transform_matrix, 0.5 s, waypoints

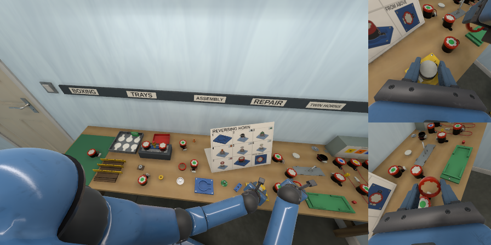R 569 -437 934, 61 -54 -58, -66 -75 0, 52. L 520 -272 882, 68 -44 -59, -55 -84 0, 45. Base. Head 20 44. Camera 108 28 1673, 68 25 -70, 34 -94 0
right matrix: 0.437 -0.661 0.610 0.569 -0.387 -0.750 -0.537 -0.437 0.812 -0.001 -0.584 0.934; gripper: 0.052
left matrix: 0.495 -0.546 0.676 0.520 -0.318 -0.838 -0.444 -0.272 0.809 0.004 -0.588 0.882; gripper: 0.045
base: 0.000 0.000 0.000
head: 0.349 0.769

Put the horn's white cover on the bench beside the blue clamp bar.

right gripper: 0.044
left matrix: 0.495 -0.546 0.676 0.520 -0.318 -0.838 -0.443 -0.272 0.809 0.004 -0.588 0.915; gripper: 0.041
